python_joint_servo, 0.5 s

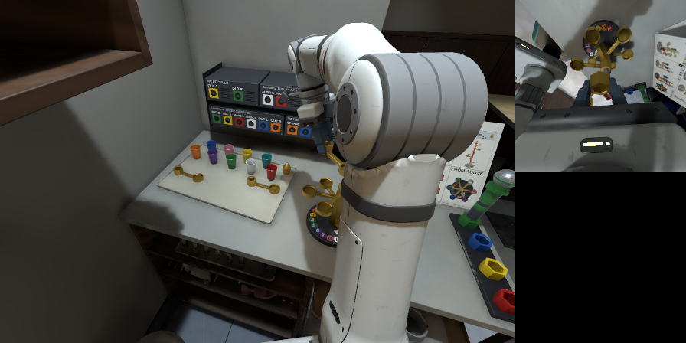R joints 3 14 87 -18 95 132, 501 -94 290, -28 -29 -92, 72 -69 0, 33. Torso joints 379. Base. Head -6 39. Camera 9 141 621, 77 -8 -63, -11 -99 0
arm.servo_j([0.060, 0.243, 1.520, -0.307, 1.650, 2.295])
arm.gripper.move(0.033)
torso.move(0.379)
base.move(0.000, 0.000, 0.000)
head.move(-0.109, 0.685)

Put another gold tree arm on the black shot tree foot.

arm.servo_j([0.218, 0.197, 1.576, -0.316, 1.649, 2.301])
arm.gripper.move(0.001)
